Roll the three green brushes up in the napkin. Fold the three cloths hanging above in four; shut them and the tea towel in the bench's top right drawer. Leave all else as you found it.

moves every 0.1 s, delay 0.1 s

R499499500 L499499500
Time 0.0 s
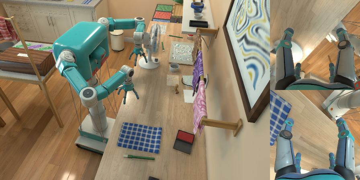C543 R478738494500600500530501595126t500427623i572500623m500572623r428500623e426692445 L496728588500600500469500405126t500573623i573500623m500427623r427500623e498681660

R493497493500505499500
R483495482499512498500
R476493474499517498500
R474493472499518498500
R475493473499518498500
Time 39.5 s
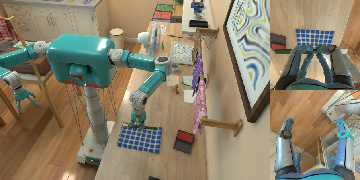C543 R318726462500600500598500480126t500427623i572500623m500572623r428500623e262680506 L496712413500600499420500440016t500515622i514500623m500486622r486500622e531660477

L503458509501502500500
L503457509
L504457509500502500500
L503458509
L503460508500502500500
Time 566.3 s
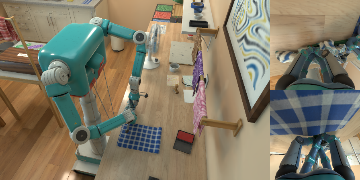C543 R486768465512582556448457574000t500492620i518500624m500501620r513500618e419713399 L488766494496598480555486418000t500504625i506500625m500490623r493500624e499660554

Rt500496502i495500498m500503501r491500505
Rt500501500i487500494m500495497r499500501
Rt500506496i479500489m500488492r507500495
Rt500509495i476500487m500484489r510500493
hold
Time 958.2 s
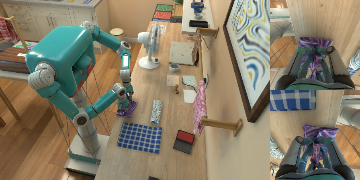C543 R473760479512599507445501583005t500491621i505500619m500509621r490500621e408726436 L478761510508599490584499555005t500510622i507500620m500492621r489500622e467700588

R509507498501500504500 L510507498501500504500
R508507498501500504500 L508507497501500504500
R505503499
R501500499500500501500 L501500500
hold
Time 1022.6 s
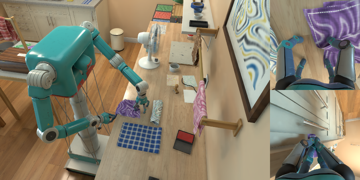C543 R450787485562553558479440577000t500494626i505500627m500506628r495500627e367729411 L502771494499600500410500457080t500547623i546500623m500453623r453500623e457704549

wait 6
R497498497t500518489i473500484m500472484r527500484
R494498494501499500500t500512492i482500490m500481489r518500490
R492498492t500499496i501500496m500499495r499500496 Lt500500499
R492497492500499500500t500502497
R491497493t500494498i510500497m500508497r490500497
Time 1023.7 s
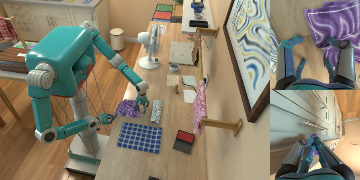C543 R448786483561553559478440577003t500492624i506500627m500508627r494500627e366728408 L502771494499600500410500457080t500547623i546500623m500453623r453500623e457704549

R492498493500499500500t500500499i502500497m500500497r498500497
R495499493t500492499i509500498m500507498r491500498 Lt500500501
R498500493500499500500t500497500i503500499m500502499r497500499
R499500493t500491500i510500500m500509500r490500500
R499500493500499500500t500496500i504500500m500505500r496500500
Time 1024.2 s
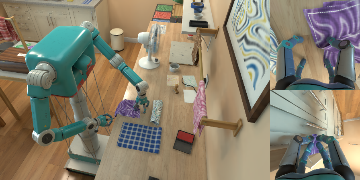C543 R445786479560553560477440576014t500486623i514500623m500513623r487500623e365726404 L502771494500600500410500457080t500547623i546500623m500453623r453500623e457704549

R499500493500498500500t500492500i508500500m500509500r492500500
R500500493t500497500i504500500m500504500r496500500
R500500493500499500500t500493500i508500500m500508500r492500500
R499500493500499500500t500496500i505500500m500504500r495500500
R502500495t500496500i505500500m500505500r495500500
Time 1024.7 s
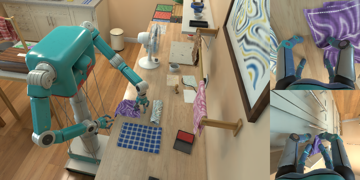C543 R445787475559553561475440576033t500477623i523500623m500523623r477500623e368723400 L502771494499600500410500457080t500547623i546500623m500453623r453500623e457704549

R506500498t500498500
R507500499
R507500499
Lt500500499
R501499500
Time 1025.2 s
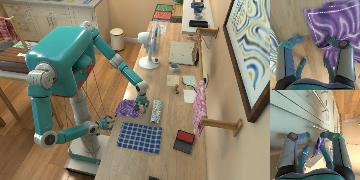C543 R448787474559553561475440576039t500474623i526500623m500526623r475500623e371722398 L502771494499600500410500457080t500547623i546500623m500453623r453500623e457704549

hold
Rr498500500
R501499501r498500501 Lt500500501
R503499504500503500500r497500501
R505499505500507500500
R505499507r495500501 Lr499500500
R505499508500502500500
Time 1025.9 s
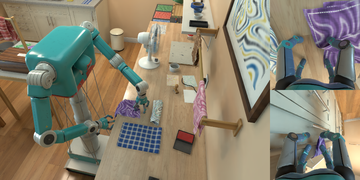C543 R448787475562553559478440577039t500474623i526500623m500526623r477500622e368725402 L502771494500600500410500457080t500546623i546500623m500453623r453500623e457704549

R505499508r493500501
R505498509r492500502
R505498510r491500502
R505498509r490500502
R505498509r490500502 Lr500500501
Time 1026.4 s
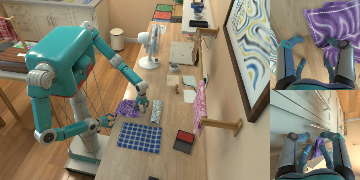C543 R449788479563553557480440577039t500474623i526500623m500526623r477500622e367727407 L502771494500600500410500457080t500546623i546500623m500453623r453500623e457704549

R505498509r489500503
R505498510r488500503
R505498509 Lt500501499
R506498509r489500502 L500500500
R506498508r489500502
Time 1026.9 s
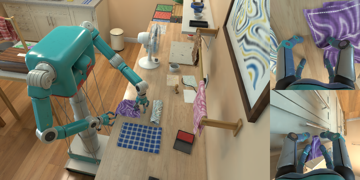C543 R450788483563553557480440577039t500474623i526500623m500526623r475500623e367729410 L502770494500600500410500457080t500547623i546500623m500453623r453500624e457704549

R505498506r488500502
Lt500500501
Lr500500499
hold
Rr488500501
hold
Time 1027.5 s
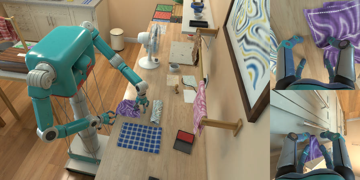C543 R450788485563553557480440577039t500474623i526500623m500526623r474500623e367730412 L501771494500600500410500457080t500547623i546500623m500453623r453500623e457704549

R503498502500499500500
R501497503500498500500r487500502
R499497503500497500500 Lt500499500
R498498503500497500500i499500500m500499500r495500501
R499498503500497500500i500500501m500500501r499500500 Lr500500501
R499498504500496501500i499500500m500499500r503500499
